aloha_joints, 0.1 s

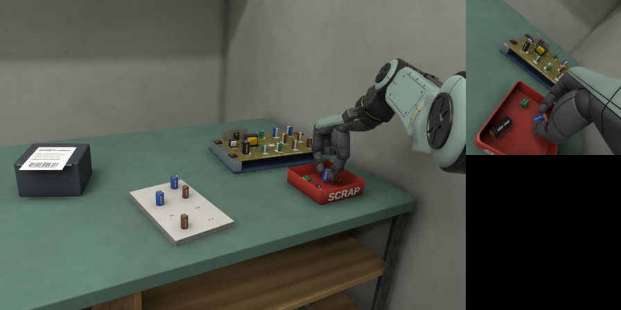R joints 30 -1 93 25 -61 -42, 533 -154 818, 4 1 -100, 99 9 4, 9, tips 19 36 148, 21 74 150, 8 54 76, -14 52 68. Torso joints 761. Camera -141 365 1177, 85 -36 -38, -37 -93 5
[0.523, -0.015, 1.621, 0.439, -1.061, -0.725, 0.08, 0.019, 0.036, 0.148, 0.021, 0.074, 0.150, 0.008, 0.054, 0.076, -0.014, 0.052, 0.068, 0.761]

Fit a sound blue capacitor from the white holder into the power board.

[0.523, -0.018, 1.650, 0.433, -1.085, -0.712, 0.11, 0.019, 0.035, 0.148, 0.021, 0.078, 0.150, 0.008, 0.053, 0.081, -0.014, 0.051, 0.074, 0.761]
